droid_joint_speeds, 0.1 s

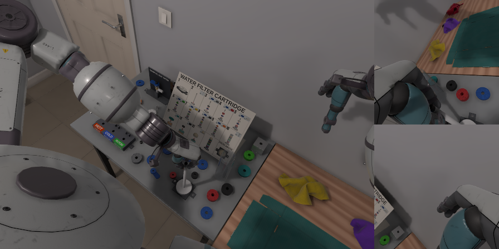R joints 84 66 -22 112 73 -104 30, 616 -436 566, 0 0 -100, 100 0 0, 119, tips 21 -14 152, 30 130 154, 6 130 155. L joints 136 27 -127 133 55 -31 58, 466 -72 241, 0 3 -100, -40 92 3, 1, tips 21 -43 153, 24 -73 155, 8 -54 92. Torso joints 504. Base. Camera 69 -169 1063, 57 15 -81, 31 -95 4

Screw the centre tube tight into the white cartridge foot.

[0.05, -0.04, -0.03, 0.02, -0.02, -0.05, 0.03, 0.00, 0.000, 0.000, 0.000, 0.000, 0.000, 0.000, 0.000, 0.000, 0.000, -0.05, 0.11, 0.03, 0.04, -0.08, -0.03, -0.08, 1.00, 0.010, -0.052, -0.030, 0.010, 0.055, -0.030, 0.000, 0.000, 0.000, 0.000, 0.000, 0.000, 0.00]
